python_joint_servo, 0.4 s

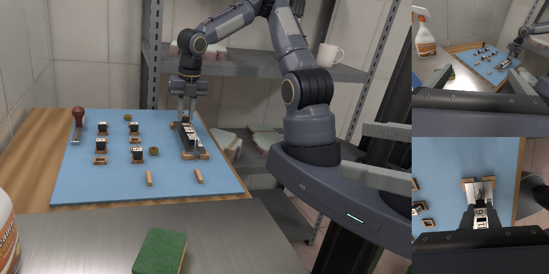R joints 117 32 88 116 -57 64 -69, 259 -471 68, 0 0 -100, -91 43 0, 23. L joints 15 14 2 118 68 69 56, 419 97 262, 22 -96 -18, -96 -25 15, 110. Torso joints 514. Base. Camera 813 219 416, -62 -66 -42, -76 64 12
right.servo_j([2.040, 0.561, 1.543, 2.032, -0.995, 1.114, -1.206])
right.gripper.move(0.023)
left.servo_j([0.257, 0.249, 0.027, 2.051, 1.179, 1.208, 0.983])
left.gripper.move(0.110)
torso.move(0.514)
base.move(0.000, 0.000, 0.000)

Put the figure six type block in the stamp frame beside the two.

right.servo_j([1.994, 0.585, 1.473, 2.045, -1.043, 1.077, -1.178])
right.gripper.move(0.018)
